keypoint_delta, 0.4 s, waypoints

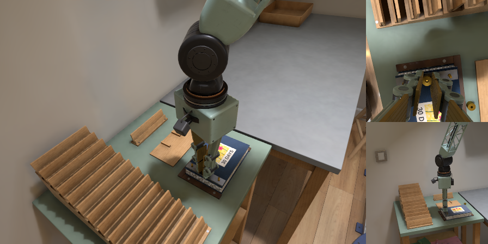R 25 509 388, -1 100 1, -61 -1 79, 16. Base. Camera 574, -5 66 75, 100 7 0

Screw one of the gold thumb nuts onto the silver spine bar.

R499502500481500508523500492 B500500500
